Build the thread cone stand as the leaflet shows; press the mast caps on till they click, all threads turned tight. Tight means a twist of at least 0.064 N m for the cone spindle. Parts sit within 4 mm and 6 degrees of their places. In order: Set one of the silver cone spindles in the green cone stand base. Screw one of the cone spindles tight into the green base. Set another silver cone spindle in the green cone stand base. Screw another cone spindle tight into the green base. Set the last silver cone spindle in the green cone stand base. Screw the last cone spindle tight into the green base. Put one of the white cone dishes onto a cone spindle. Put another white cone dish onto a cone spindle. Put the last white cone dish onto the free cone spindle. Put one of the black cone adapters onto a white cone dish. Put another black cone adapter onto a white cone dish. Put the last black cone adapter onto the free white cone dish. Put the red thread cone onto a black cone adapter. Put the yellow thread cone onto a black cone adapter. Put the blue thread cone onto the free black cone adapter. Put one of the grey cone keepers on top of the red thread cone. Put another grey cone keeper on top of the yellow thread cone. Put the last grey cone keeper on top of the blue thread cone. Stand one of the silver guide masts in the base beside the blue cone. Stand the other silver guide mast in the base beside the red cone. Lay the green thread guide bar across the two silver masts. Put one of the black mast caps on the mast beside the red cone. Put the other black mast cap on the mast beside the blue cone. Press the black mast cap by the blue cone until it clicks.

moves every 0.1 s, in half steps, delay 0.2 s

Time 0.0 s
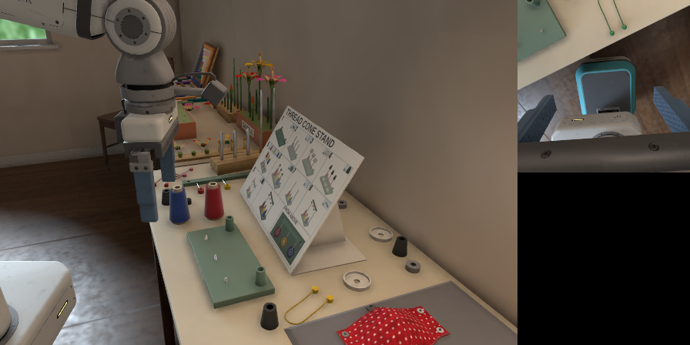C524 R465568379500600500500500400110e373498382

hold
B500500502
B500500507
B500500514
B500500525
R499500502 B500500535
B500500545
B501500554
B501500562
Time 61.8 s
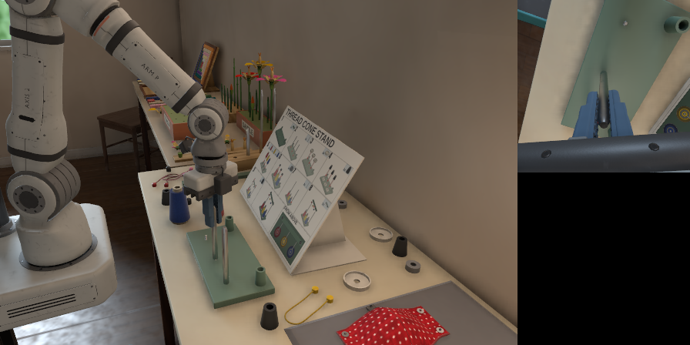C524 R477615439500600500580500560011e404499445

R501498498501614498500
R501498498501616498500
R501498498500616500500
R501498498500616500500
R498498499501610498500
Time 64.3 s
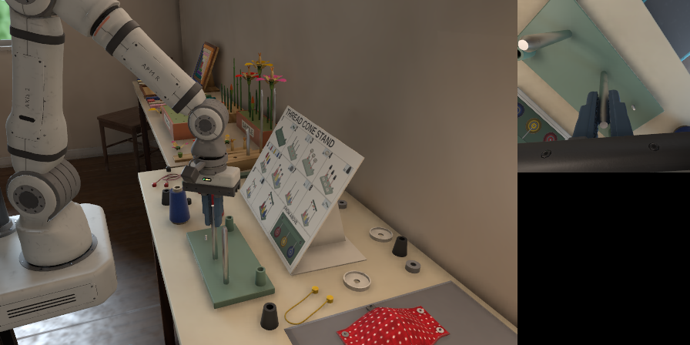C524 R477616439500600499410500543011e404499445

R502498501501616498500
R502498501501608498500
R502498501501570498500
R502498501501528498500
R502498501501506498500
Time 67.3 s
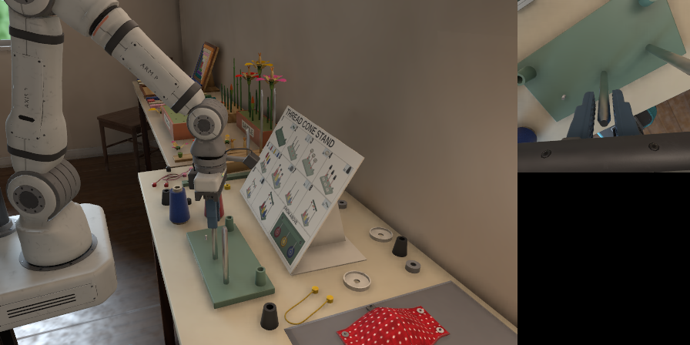C524 R477616439501600500513500401019e404499445

R500500500500382500500
R500498500498384499500
R500498500498384499500
R498500499500384500500
R498500499500382500500
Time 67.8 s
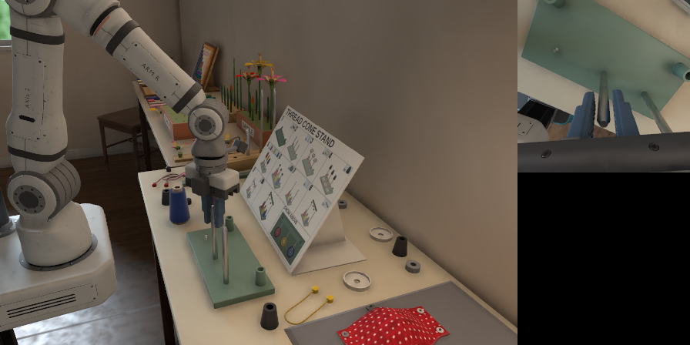C524 R477615439501600500591499459019e404499445

R500500500500390500500
R500500500500428500500
R500500500500470500500
hold
R500498500498500499481
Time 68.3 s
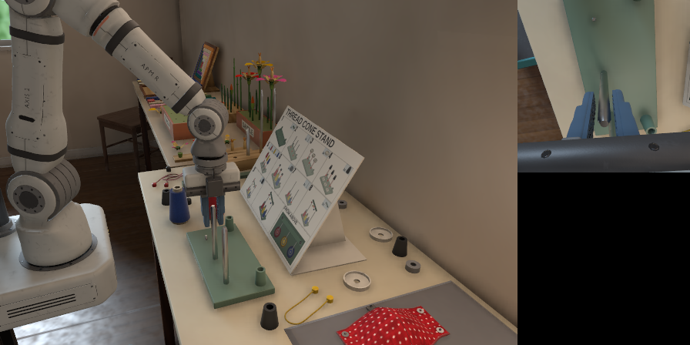C524 R477616439500600500595500531019e404499445

hold
hold
R500500500
hold
hold
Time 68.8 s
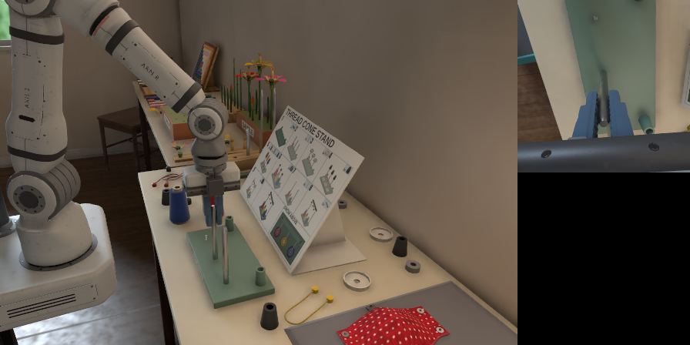C524 R477615439501600500595500531011e404499445

R500500500502508501500
R500500500502546501500
R500500500500588500500
R500500500501612498500
R500500500501616498500
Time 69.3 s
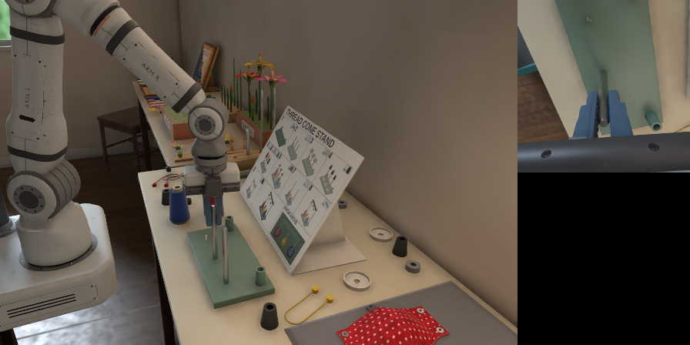C524 R477615439500600500600500501011e404499445

R500500500503616499500
R500500500501618498500
R500500500501618498500
R500500500501618498500
R500500500501616498500
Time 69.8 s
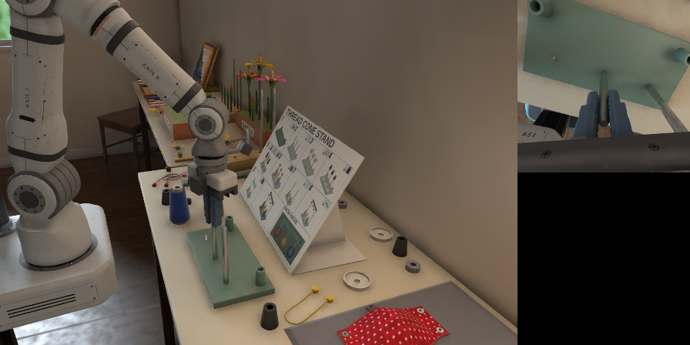C524 R477615439500600500553500415011e404499445

R500500500501616498500
R500500500501618498500
R500500500501618498500
R500500500501616498500
R500500500501616498500
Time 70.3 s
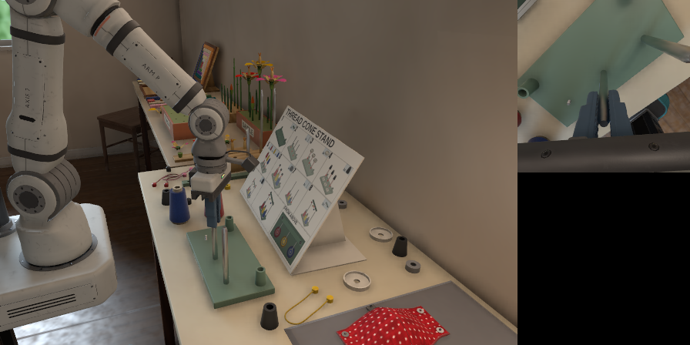C524 R477616439500600500455500411011e404499445

R500500500501618498500
R500500500500618500500
R500500500500616500500
R500500500500616500500
R500500500500618500500
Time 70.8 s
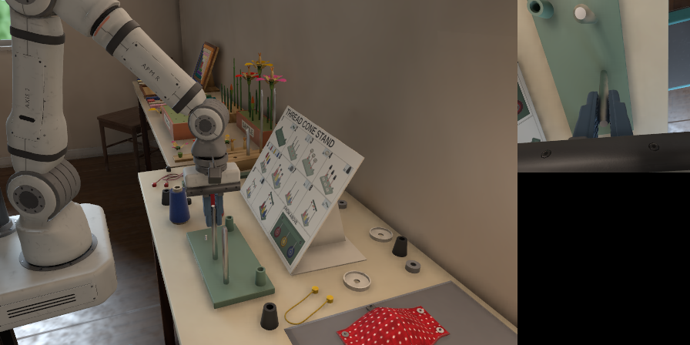C524 R477616439500600500400500492011e404499445

R500500500500618500500
R500500500500618500500
R500500500500616500500
R500500500500616500500
R500500500500610500500
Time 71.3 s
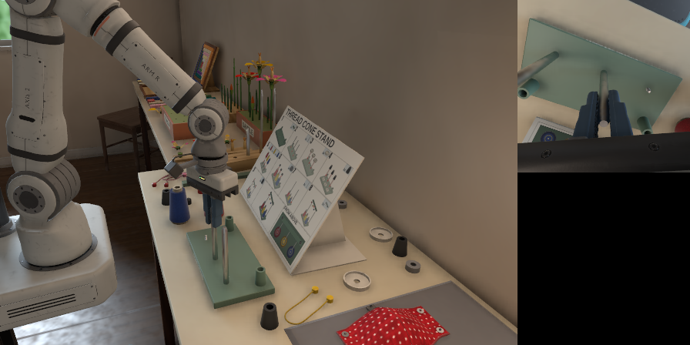C524 R477616439500600500441500581011e404499445

R500500500500572500500
R500500500500530500500
hold
hold
R500500500500500500510
